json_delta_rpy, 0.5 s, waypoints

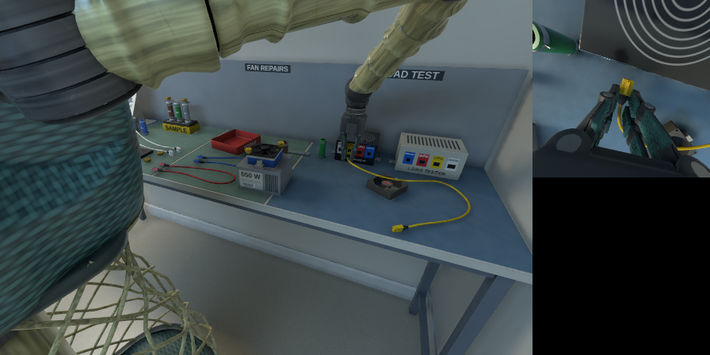R 832 -260 910, -1 0 -100, 24 -97 0, 17. Base. Camera -29 -564 1318, 67 54 -50, 62 -78 -2

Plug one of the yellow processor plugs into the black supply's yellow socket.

{"arm": {"position": {"x": 24.7, "y": 6.2, "z": -1.4}, "rotation": {"roll": 0.0, "pitch": -0.2, "yaw": 0.0}, "grip": 0.07}}
